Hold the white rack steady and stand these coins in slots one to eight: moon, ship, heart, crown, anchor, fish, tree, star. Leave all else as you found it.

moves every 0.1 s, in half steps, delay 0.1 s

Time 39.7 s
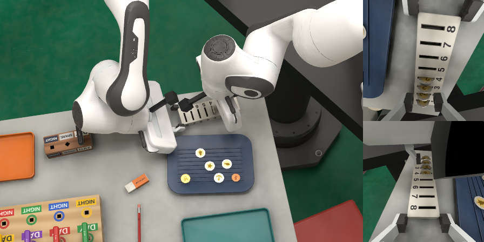C565 R483863420582553522526500403049e471770503 L511857424504600502463500593031e594729407

L521484448511474476500
L509494433514474475500
L504498424516472477500
L504498424514472478500e498528445
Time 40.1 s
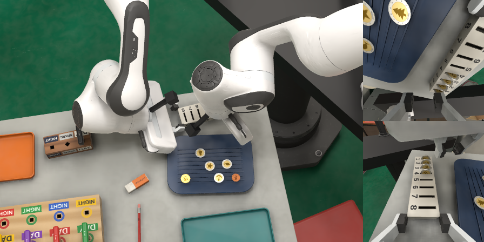C565 R483863420582553522526500403049e471770503 L515854412520597514445499583031e597729404

L501498427514474478500
L502500426516474480500
L502498426518474481500
L500500426518474484500
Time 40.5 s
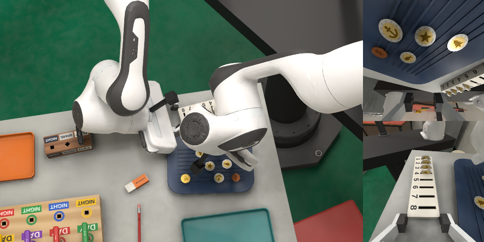C565 R483863420582553522526500403049e471769503 L515854396530590531429500570031e597736392

L487508432520472485500
L476516443521472483500
L469530458520474485500
L468538473520478488500
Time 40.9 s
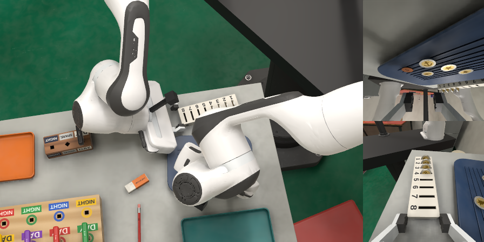C565 R483863420582553522526500403049e471769503 L512856381532580551415500553031e594746381

L479528488513486493500
hold
L498498503
hold
